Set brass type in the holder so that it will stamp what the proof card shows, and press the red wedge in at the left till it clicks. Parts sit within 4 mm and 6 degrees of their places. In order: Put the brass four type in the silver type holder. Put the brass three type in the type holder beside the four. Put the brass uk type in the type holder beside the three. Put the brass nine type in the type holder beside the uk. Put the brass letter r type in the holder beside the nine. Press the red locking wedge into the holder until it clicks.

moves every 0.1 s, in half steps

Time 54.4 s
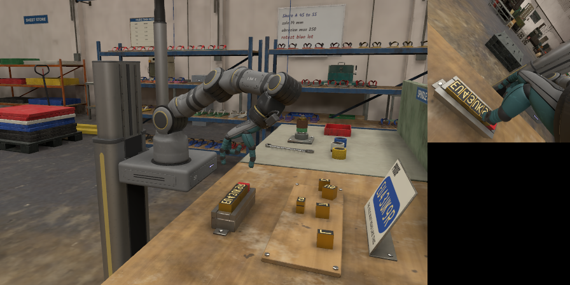C512 R515556458499600500406499535040t512503604i512576605m505536562e505511521

done
